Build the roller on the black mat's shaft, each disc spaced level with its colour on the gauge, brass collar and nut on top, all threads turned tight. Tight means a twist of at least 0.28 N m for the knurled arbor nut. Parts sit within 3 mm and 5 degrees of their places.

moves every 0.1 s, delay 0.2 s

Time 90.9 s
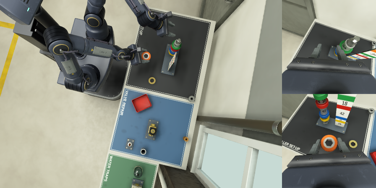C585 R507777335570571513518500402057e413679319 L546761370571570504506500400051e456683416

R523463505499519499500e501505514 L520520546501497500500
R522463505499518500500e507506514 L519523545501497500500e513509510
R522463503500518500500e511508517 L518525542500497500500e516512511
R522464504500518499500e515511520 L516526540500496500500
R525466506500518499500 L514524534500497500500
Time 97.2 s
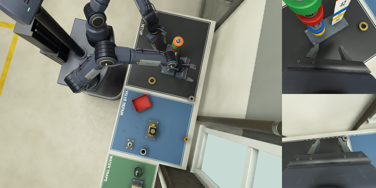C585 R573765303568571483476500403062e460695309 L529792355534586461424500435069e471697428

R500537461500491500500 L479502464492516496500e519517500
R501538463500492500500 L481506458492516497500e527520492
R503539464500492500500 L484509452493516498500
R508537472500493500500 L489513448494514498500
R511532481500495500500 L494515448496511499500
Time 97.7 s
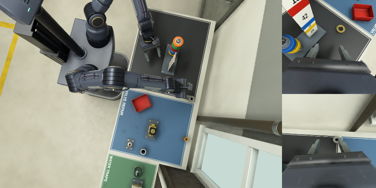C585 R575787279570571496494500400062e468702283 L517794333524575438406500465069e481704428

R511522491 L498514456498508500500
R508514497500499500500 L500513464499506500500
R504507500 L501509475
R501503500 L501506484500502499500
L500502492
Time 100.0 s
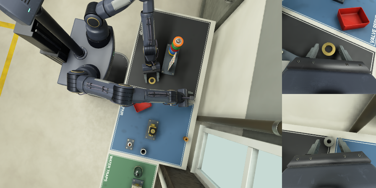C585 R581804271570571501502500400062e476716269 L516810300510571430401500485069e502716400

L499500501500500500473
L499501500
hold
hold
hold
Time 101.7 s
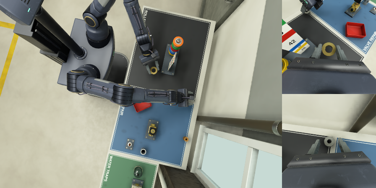C585 R581804271570571501502500400062e476716269 L518786314533571437411500454047e476689396

L521451517500482500500e475491516
L522450516500482500500e479494513
L523449517500481500500
L521452518500482499500
L523454522500482499500
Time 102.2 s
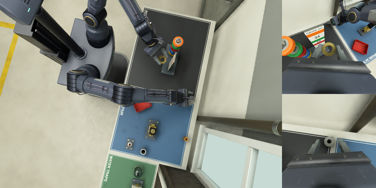C585 R581804271570571501502500400062e476716269 L530758324552571453433500426047e458681407

L528467529500483500500
L531483535500486500500
L529496537500490499500
L523504533501493499500
L515507522
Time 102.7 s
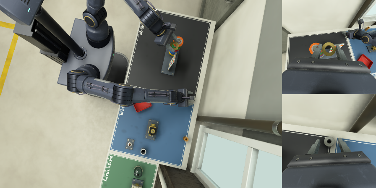C585 R581804271570571501502500400062e476716269 L545741339564571470458500409047e453680409

L509506513500498500500
L504503508
L501500503
L499499501
hold
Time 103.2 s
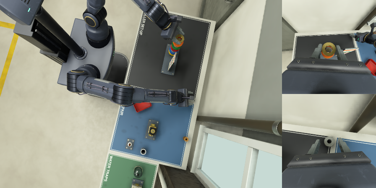C585 R581804271570571501502500400062e476716269 L551745348565571474463500407047e454680410

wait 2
L499504500
L499510499499500499500
L499513499
R500500500 L499514500
R503505500500500499500 L499512501
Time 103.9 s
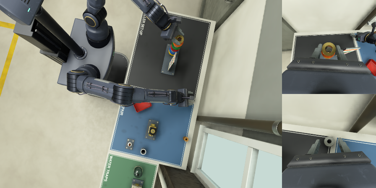C585 R581804271570571501502500400062e476716269 L552748348566570474463500407047e454681410

R506511500 L499508500
R505513500 L499504500
R504511500500500500460 L499502500500500500515
R502507500500500500460
R500503500500500499460
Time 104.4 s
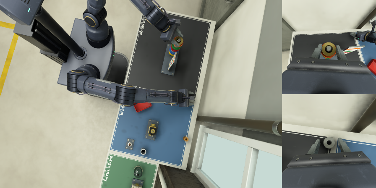C585 R583809271571571501502500400062e478720269 L552753348566570473463500407047e456681408

R499501500500500499460
R499499500500500500460
R499499500500500500490
R499499500500500500490
R499499500500500500490
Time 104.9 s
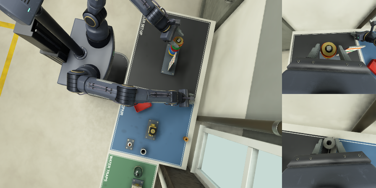C585 R584810271571570501502500400042e479722269 L552753348566570473463500407062e456681408

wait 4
R499492500 L492498502
R499482501500499500500 L484497506501500500500
R498466503500497500500 L473495512
R496454505500497500500 L466496516
R494447511500497500500 L470504519
R493448518500496500500 L481514520
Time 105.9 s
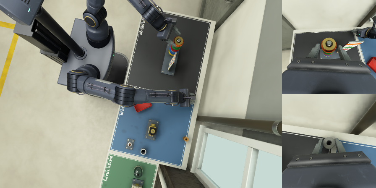C585 R584803271571571503504500400041e477718268 L546752351566571474463501407062e450680411

R491452524500496500500 L494526524
R488454529500496500500 L502535528
R486459534500496500500 L511538528
R485462537500496500500 L519537527
R484466538500496500500 L526535523
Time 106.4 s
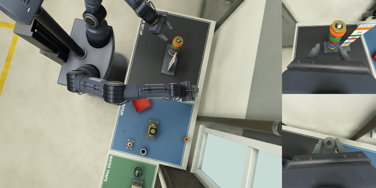C585 R580779280570571507510500400041e466703271 L537760361566571474463501407062e443679415

R483467540500496500500 L529532520
R483467541500497500500 L527525516
R483466541500497500500 L524519513
R482467542500496500500 L518513508
R482469541500496500500 L511507504
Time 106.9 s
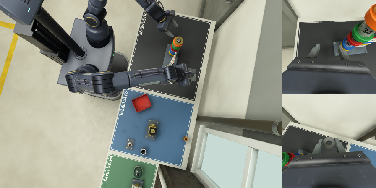C585 R571758303570571512517500402041e457692280 L551781375566571474463500407062e461683410

R482472542501497500500 L505502502
R481476546501497500500 L502500501
R480486548500497500500 L500500500
R479495548500497499500
R482503541
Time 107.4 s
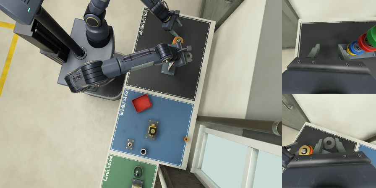C585 R562743324569571517523501403041e449686289 L557785378566571474463501407062e468687410

R485507533500499500500
R489507523
R493505514500499500500
R496502507
R497501502
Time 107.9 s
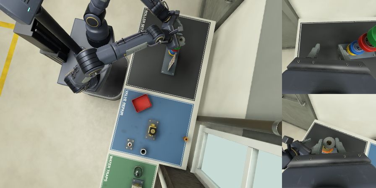C585 R552744347568571519527500404041e445684300 L558785378566571474463500407062e468687410

R498499500
hold
hold
hold
hold
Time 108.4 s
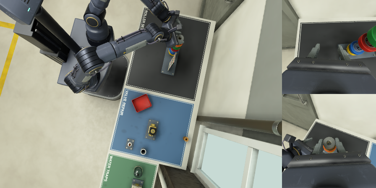C585 R552745350568571519527500404041e445684301 L558785378566571474463501407062e468686410

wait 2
R498499499 L499498498
hold
L498499499
R499499499
hold
R499503499
R500508499500500499500
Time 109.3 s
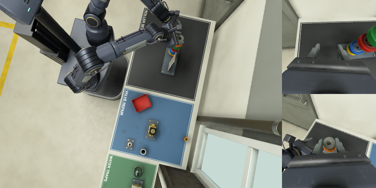C585 R552745349568571519527500404041e445684301 L557785377566571474463501407062e468686410

R500509499
R499507499
R499504499
R499502499500500500515
hold
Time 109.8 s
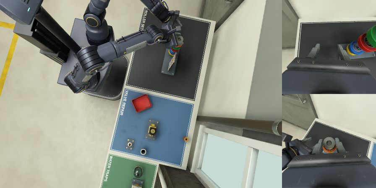C585 R552748350568570519527500404042e446685302 L557785377566571474463501407062e468686410

hold
hold
R499500499
hold
hold
hold
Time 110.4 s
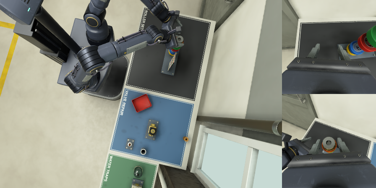C585 R552749349568571519527500404057e446685302 L557785377566571474463501407062e468686410

R492498498
R483497495501500499500
R470496491 L499495499500498502500
R461499488500499500500 L499487500501495504500e495507531
R459510488500496501500 L499475504503491507500e490505528
R464523487500495501500 L498466503504488509492e489499513
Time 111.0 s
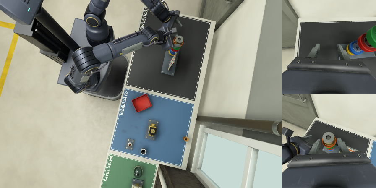C585 R545748347569570520527500404057e440681300 L558785377565572475464500407062e468687412

R471528488500495500500 L497462500503486512500
R477525491500495500500 L497462501502485513500
R484518495500496501500 L496463499501486513500
R490511496500497500500 L495465496501486512500
R494506497 L495467492501485512500
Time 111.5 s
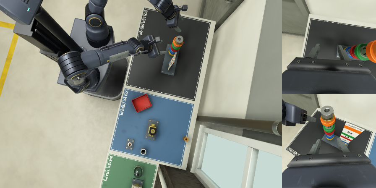C585 R528759341567570526535501406057e430677293 L557767379554584492486500401062e463687419

L494469488501485513500
L494472482500485513500
R499500500 L493475476499485513500
L492479471498485513500
L492481467497485512500
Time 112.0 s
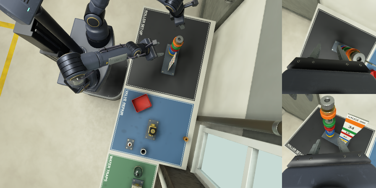C585 R525762340566570527538501407057e430677293 L555750373534594504513500401054e469687412

L493482466496485512500
L492483465496486512500
L493491471496488510500
L494500476496489508500
L497508486497492505500
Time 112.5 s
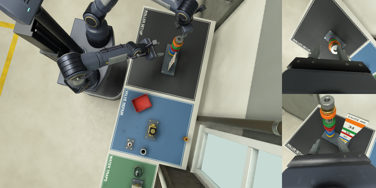C585 R525763340566570527538501407057e430677293 L551740356509599504540500408054e482693397

L498512494498496503500
L499514498499498501500
L499516499
L499514500e503504506
L498512500
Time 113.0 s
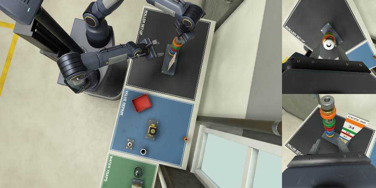C585 R525763340566570527538501407057e430677293 L550744349500600500552500414054e486696392

L499508500
L499503500
hold
hold
L499499500500500500460
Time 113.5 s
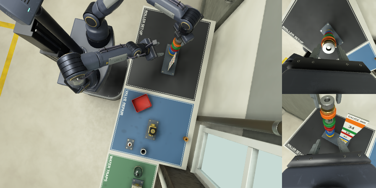C585 R525763340566570527538501407057e429678293 L550750349500600500552500414054e487697394

L499499500500500500460
L499500500500500500460
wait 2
L499499499500500500460
L499499499
hold
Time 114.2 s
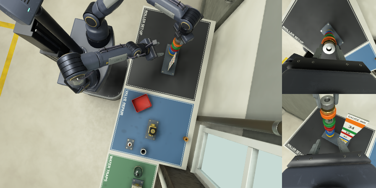C585 R525763340566570527538501407057e430678293 L550750349500600500552500414040e487697395

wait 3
L499499499500523500500
L499499499500546500500
L499499499500555500500
L499499499500555500500
L499499499500555500500
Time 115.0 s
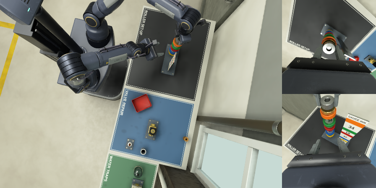C585 R525763340566570527538501407057e430678293 L550750349500600500511500401040e488698395

L499499499500556500500e507508507
L499499499500557500500
L499499499500555500500
L499499499500555500500
L499499499500556500500
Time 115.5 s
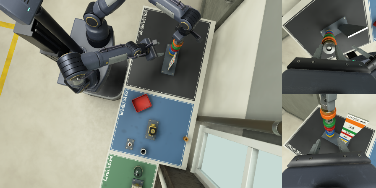C585 R525763340566570527538501407057e430677293 L550750349500600500420500440040e490701398

L499499499500556500500
L499499499500555500500e507509504
L499499499500556500500
L499498499500556500500
L499498499500556500500
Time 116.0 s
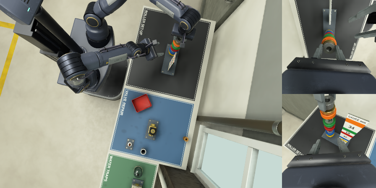C585 R525763340566570527538501407057e430677293 L550750349500600500407500538040e493704401

L499498499500556500500
L499498499500555500500e507510502
L499498499500555500500
L499498499500555500500
L499498499500552500514
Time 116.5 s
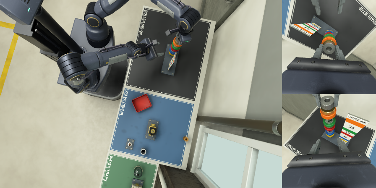C585 R525763340566570527538501407057e430678293 L550750349500600500485500599040e495708403

L499498499500533500500
L499498499500512500500
hold
hold
hold
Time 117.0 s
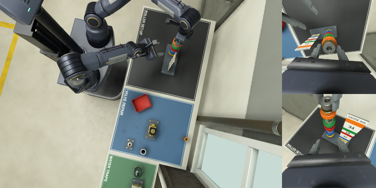C585 R525763340566570527538501407057e429678293 L550750349500600500544500590054e497710403

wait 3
L499499500500477500500
L499499500500454500500e499497498
L499499499500446500500
L499500500500445500500
L498499500500445500500
